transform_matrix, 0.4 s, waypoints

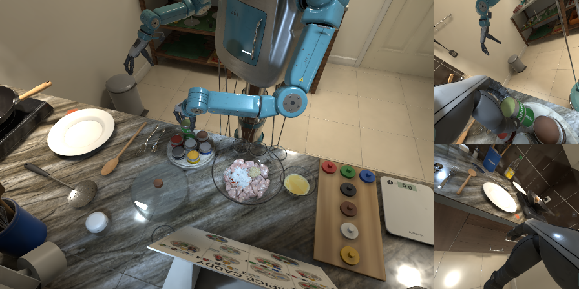R 382 -405 103, 0 0 -100, 100 0 0, 96, tips 15 -12 123, 21 106 124, 4 106 125. L 412 37 94, 0 -1 -100, -9 100 0, 43, tips 15 -18 124, 23 -76 126, 6 -77 125. Base. Camera 728 645 796, -38 -50 -78, -79 61 -1
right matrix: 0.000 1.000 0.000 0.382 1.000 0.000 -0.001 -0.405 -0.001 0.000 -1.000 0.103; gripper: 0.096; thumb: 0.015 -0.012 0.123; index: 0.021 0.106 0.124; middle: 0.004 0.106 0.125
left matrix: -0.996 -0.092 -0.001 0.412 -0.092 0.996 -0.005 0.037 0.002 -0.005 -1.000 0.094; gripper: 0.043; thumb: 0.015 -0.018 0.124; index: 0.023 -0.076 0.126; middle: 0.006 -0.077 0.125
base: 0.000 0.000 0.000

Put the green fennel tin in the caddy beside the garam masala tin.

left matrix: -0.996 -0.094 -0.001 0.411 -0.094 0.996 -0.005 0.038 0.002 -0.005 -1.000 0.065; gripper: 0.029; thumb: 0.016 -0.033 0.121; index: 0.023 -0.069 0.125; middle: 0.006 -0.068 0.123
